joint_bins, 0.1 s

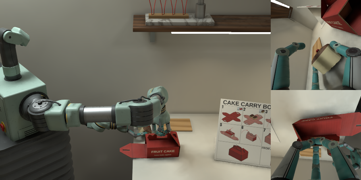R joints 98 48 -112 89 -111 74 95, 586 -307 122, 21 5 -98, -28 96 -1, 0, tips 0 -7 146, 6 1 145, -8 5 147. L joints 34 6 -62 78 -39 -25 145, 618 -137 66, 81 -58 -7, -54 -68 -50, 82, tips 0 52 147, 36 -21 146, -45 -28 147. Torso joints 437. Base. Camera -366 -1282 1102, 55 68 -48, 78 -63 0

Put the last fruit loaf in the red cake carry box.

125 137 132 133 131 119 128 21 128 128 128 128 128 128 128 128 128 127 129 127 129 126 128 131 123 128 128 128 128 128 128 127 128 128 128 128 128 128
